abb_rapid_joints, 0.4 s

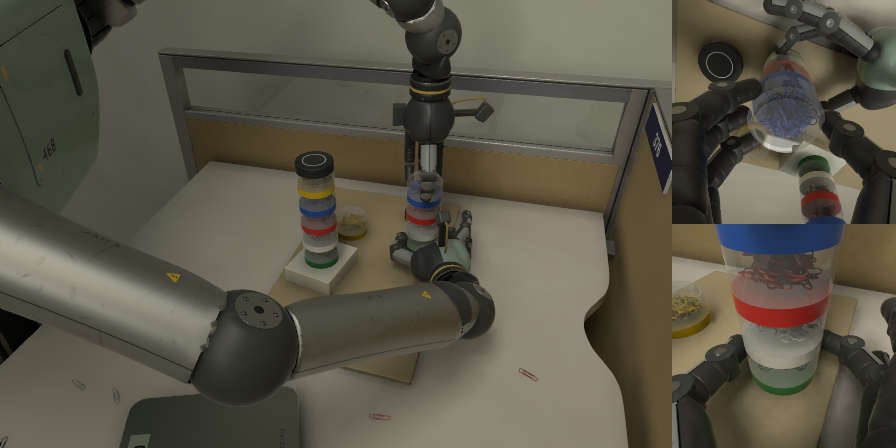R joints 64 17 -93 55 -13 51 138, 620 106 39, -7 98 -19, 99 8 7, 51, tips 0 -36 144, 23 78 145, 0 32 146, -23 77 145. L joints 119 11 -133 80 -58 34 -118, 618 114 146, 0 0 -100, -10 -99 0, 53, tips 0 37 144, 23 -25 147, 0 -33 147, -23 -23 146. Torso joints 636. Base. Camera 468 -632 609, 0 81 -59, 100 -4 -5
T_ROB_R: MoveAbsJ [64.0,17.5,-93.5,54.5,-13.3,50.5,138.0], vmax, fine, tool0;
T_ROB_R: g_MoveTo 50.5;
T_ROB_R: Set_thumb [0.0,-35.8,144.2];
T_ROB_R: Set_index [23.0,78.2,144.6];
T_ROB_R: Set_middle [0.0,32.4,146.4];
T_ROB_R: Set_ring [-23.0,77.4,145.1];
T_ROB_L: MoveAbsJ [119.3,10.7,-133.2,80.1,-57.5,34.2,-117.6], vmax, fine, tool0;
T_ROB_L: g_MoveTo 52.9;
T_ROB_L: Set_thumb [0.0,37.3,144.5];
T_ROB_L: Set_index [23.0,-25.3,146.9];
T_ROB_L: Set_middle [0.0,-33.4,146.5];
T_ROB_L: Set_ring [-23.0,-23.1,146.4];
Set_torso [636.2];
Set_base [0.0,0.0,0.0];

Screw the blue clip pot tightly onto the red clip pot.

T_ROB_R: MoveAbsJ [64.2,17.4,-93.7,54.3,-13.5,51.0,137.9], vmax, fine, tool0;
T_ROB_R: g_MoveTo 36.1;
T_ROB_R: Set_thumb [0.0,-6.3,134.8];
T_ROB_R: Set_index [23.0,77.9,144.8];
T_ROB_R: Set_middle [0.0,-13.8,126.2];
T_ROB_R: Set_ring [-23.0,77.5,145.0];
T_ROB_L: MoveAbsJ [118.6,11.2,-131.7,79.7,-59.2,33.3,-144.9], vmax, fine, tool0;
T_ROB_L: g_MoveTo 37.9;
T_ROB_L: Set_thumb [0.0,25.1,142.4];
T_ROB_L: Set_index [23.0,-16.5,144.9];
T_ROB_L: Set_middle [0.0,-27.3,145.5];
T_ROB_L: Set_ring [-23.0,-20.7,145.1];
Set_torso [634.6];
Set_base [-0.1,0.1,0.0];
